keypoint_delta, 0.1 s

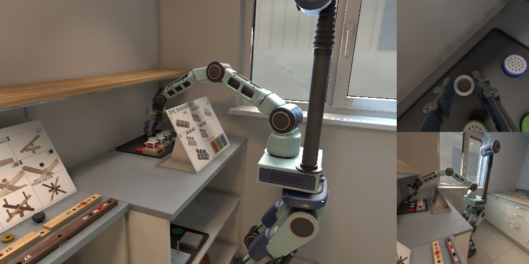R -279 474 1655, -34 79 50, 83 0 56, 36. Base. Camera 534, 0 28 96, 100 -1 0

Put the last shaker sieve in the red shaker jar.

R511484447506496515502496505 B500500500
